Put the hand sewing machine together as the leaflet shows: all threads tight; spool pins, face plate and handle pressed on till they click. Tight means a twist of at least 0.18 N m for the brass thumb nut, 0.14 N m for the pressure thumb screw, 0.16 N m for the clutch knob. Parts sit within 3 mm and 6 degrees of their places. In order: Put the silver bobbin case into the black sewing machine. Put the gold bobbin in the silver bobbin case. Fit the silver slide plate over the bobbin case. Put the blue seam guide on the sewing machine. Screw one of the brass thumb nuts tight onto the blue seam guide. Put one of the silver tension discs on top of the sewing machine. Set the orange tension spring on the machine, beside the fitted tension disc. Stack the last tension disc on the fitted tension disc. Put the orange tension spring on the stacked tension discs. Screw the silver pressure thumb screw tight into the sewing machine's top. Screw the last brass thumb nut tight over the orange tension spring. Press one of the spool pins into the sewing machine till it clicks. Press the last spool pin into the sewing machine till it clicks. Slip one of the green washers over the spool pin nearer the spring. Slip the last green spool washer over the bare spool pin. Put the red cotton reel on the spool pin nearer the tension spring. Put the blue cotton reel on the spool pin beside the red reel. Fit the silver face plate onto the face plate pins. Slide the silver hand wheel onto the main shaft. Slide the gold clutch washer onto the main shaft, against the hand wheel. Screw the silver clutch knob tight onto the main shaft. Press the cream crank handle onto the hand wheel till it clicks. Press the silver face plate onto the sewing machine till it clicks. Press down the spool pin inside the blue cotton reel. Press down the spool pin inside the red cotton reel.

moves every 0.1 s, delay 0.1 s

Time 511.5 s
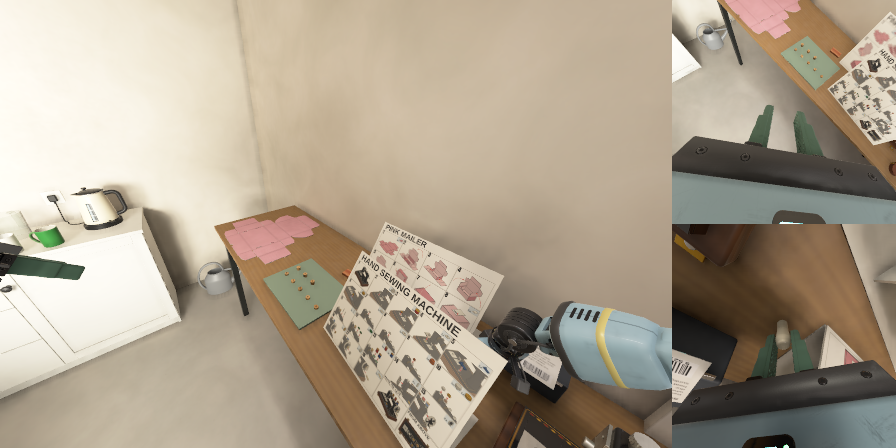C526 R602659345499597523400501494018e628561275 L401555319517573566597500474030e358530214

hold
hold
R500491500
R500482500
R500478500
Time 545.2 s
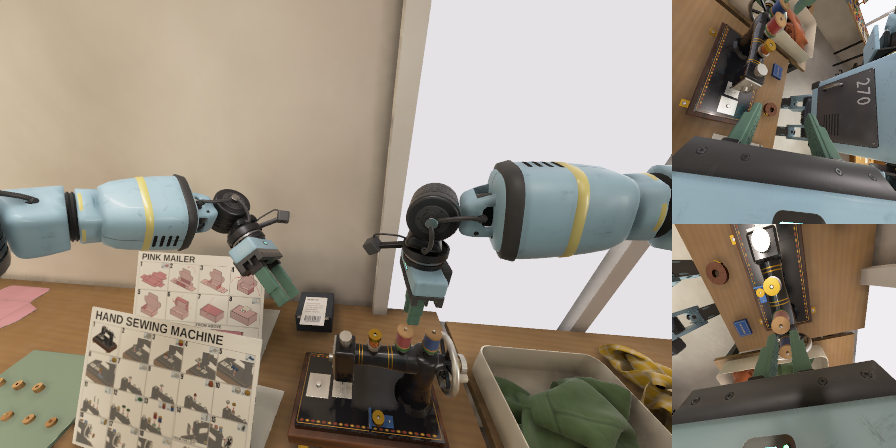C526 R539583323500600500509500600032e606519286 L480580328560562450491444418060e402528296

R526473482500500500528
R523479484
R516485489e513494485
R507493494
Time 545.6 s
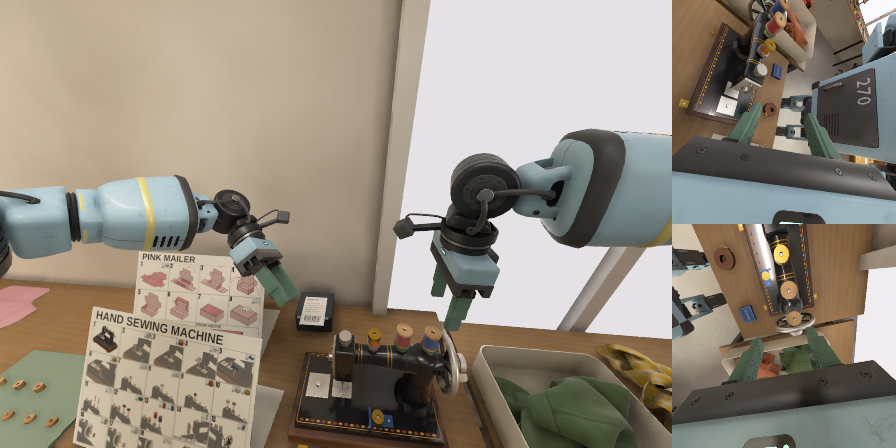C526 R549574316500600500509500600060e615516277 L480581328560562450491444418060e401528296

hold
hold
hold
hold
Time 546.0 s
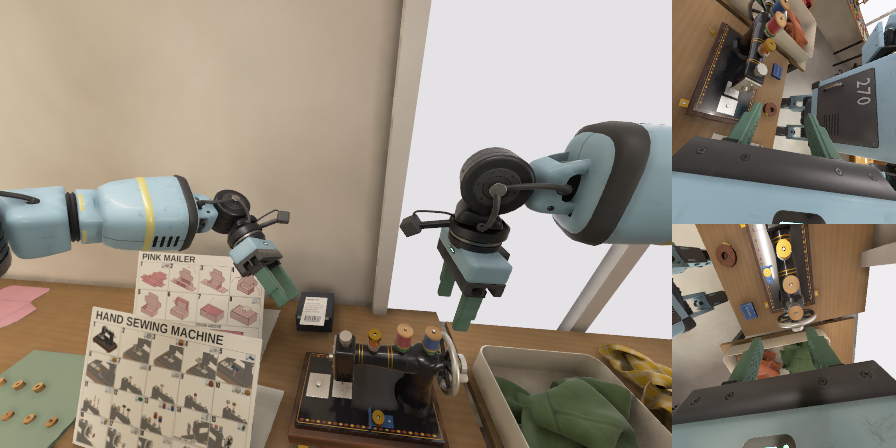C526 R549573316500600500509500600060e615515277 L480581328560562450491444418060e401528296

hold
hold
hold
hold
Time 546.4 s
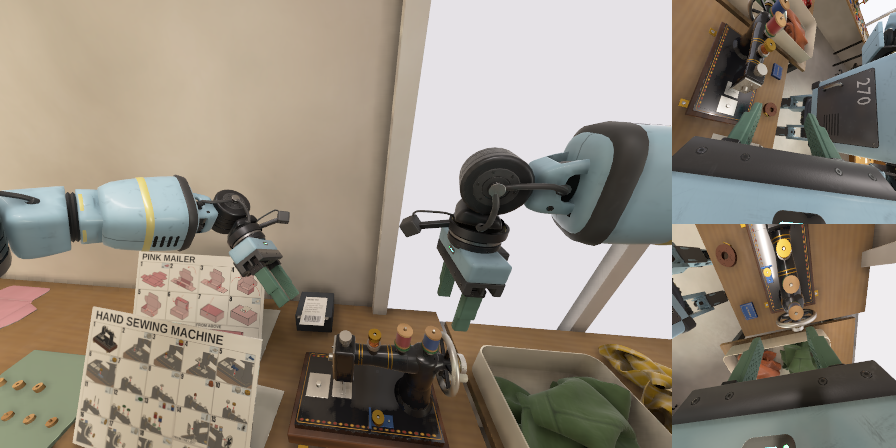C526 R549573316500600500509500600060e615515277 L480581328560562450491444418060e401528296

hold
hold
hold
hold
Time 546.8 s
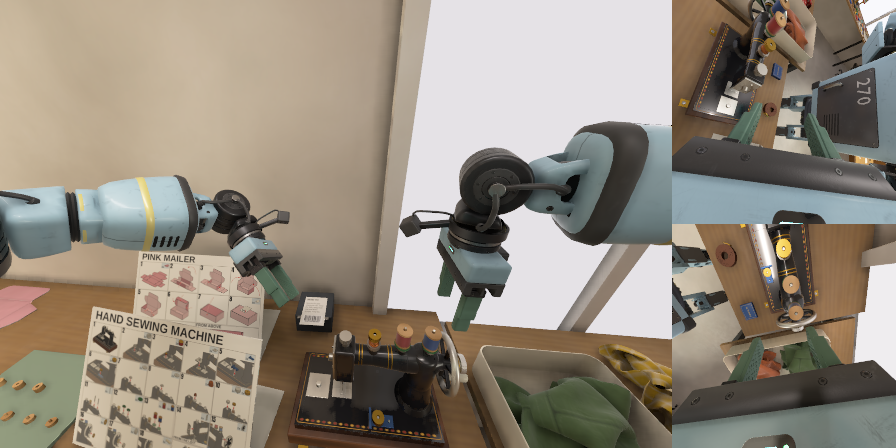C526 R549573316500600500509500600060e615515277 L480581328560562450491444418060e401528296

done
